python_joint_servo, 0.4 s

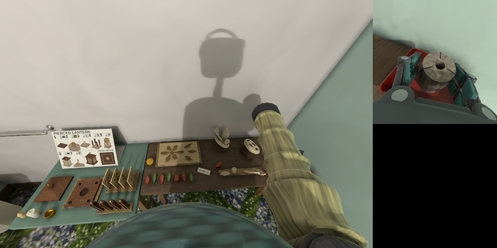R joints 86 20 -39 83 36 23 -143, 539 -919 52, 11 -83 -55, -99 -13 0, 71. Torso joints 843. Camera 133 -9 917, 72 -7 -69, -9 -100 0
arm.servo_j([1.497, 0.344, -0.674, 1.447, 0.631, 0.399, -2.488])
arm.gripper.move(0.071)
torso.move(0.843)

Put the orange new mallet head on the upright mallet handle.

arm.servo_j([1.540, 0.327, -0.680, 1.507, 0.608, 0.417, -2.477])
